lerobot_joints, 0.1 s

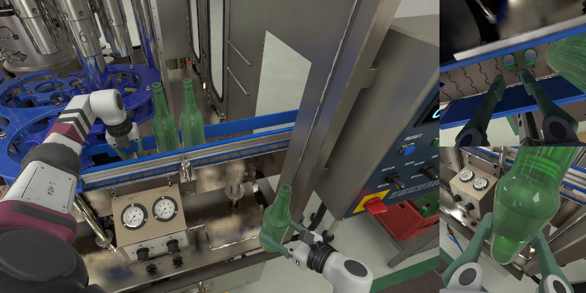R joints 18 -6 48 -101 58 -108, 475 60 980, 31 90 -29, 95 -32 0, 67. L joints 34 59 35 -128 88 10, 451 536 1050, 5 -5 -100, 71 -70 7, 29. Torso joints 933. Head 29 43. Camera 125 41 1591, 64 35 -68, 48 -88 0
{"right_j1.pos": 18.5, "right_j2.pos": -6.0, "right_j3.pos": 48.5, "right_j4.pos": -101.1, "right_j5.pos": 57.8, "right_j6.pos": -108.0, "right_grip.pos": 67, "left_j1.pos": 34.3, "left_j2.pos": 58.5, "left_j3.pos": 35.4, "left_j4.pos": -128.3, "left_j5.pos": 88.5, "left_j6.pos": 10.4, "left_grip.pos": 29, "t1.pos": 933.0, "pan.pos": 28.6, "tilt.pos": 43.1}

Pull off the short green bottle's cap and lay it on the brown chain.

{"right_j1.pos": 18.1, "right_j2.pos": -6.0, "right_j3.pos": 49.3, "right_j4.pos": -101.4, "right_j5.pos": 58.0, "right_j6.pos": -107.5, "right_grip.pos": 58, "left_j1.pos": 35.0, "left_j2.pos": 62.4, "left_j3.pos": 41.7, "left_j4.pos": -126.0, "left_j5.pos": 95.4, "left_j6.pos": 13.8, "left_grip.pos": 29, "t1.pos": 933.3, "pan.pos": 28.7, "tilt.pos": 43.0}
